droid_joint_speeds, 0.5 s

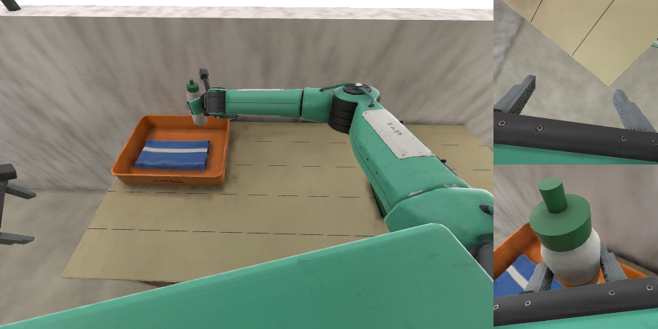R joints 82 17 -96 78 -151 37 67, 810 48 214, 78 41 -47, 46 -89 -1, 57. L joints 77 95 -80 126 85 -78 -45, 419 475 214, 17 -1 -99, -96 -23 -16, 109. Torso joints 672. Base. Head -12 52. Camera 128 -15 656, 60 -13 -79, -21 -98 0

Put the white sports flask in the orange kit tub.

[-0.04, -0.09, -0.01, -0.21, 0.03, -0.12, -0.07, 0.57, 0.00, 0.00, 0.00, 0.00, 0.00, 0.00, 0.00, 0.01, 0.000, 0.000, 0.000, 0.000, 0.00, 0.00]
